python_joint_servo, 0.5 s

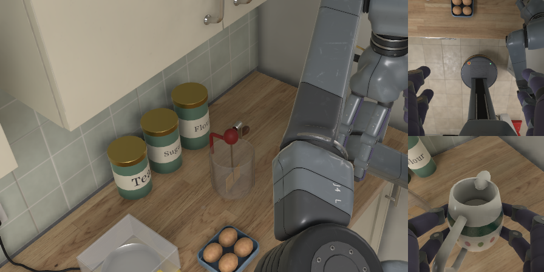R joints 11 9 -26 110 -18 -87 144, 692 -203 123, 62 -25 -74, -46 -88 -9, 73, tips 22 -47 175, 22 46 175, -22 46 176, -22 -47 175. L joints 120 43 -88 106 -62 105 -23, 432 63 472, 0 0 -100, 0 -100 0, 151, tips 22 88 176, 22 -88 176, -22 -88 176, -22 88 176. Torso joints 774. Camera 169 735 1093, 53 -53 -66, -75 -66 -7
right.servo_j([0.196, 0.158, -0.455, 1.913, -0.310, -1.518, 2.507])
right.gripper.move(0.073)
right.move_thumb(0.022, -0.047, 0.175)
right.move_index(0.022, 0.046, 0.175)
right.move_middle(-0.022, 0.046, 0.176)
right.move_ring(-0.022, -0.047, 0.175)
left.servo_j([2.092, 0.756, -1.532, 1.857, -1.081, 1.832, -0.397])
left.gripper.move(0.151)
left.move_thumb(0.022, 0.088, 0.176)
left.move_index(0.022, -0.088, 0.176)
left.move_middle(-0.022, -0.088, 0.176)
left.move_ring(-0.022, 0.088, 0.176)
torso.move(0.774)

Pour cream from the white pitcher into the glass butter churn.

right.servo_j([0.285, 0.006, -0.541, 1.885, -0.248, -1.657, 2.484])
right.gripper.move(0.058)
right.move_thumb(0.022, -0.023, 0.170)
right.move_index(0.022, 0.012, 0.167)
right.move_middle(-0.022, 0.012, 0.168)
right.move_ring(-0.022, -0.013, 0.168)
left.servo_j([2.092, 0.757, -1.532, 1.858, -1.082, 1.832, -0.397])
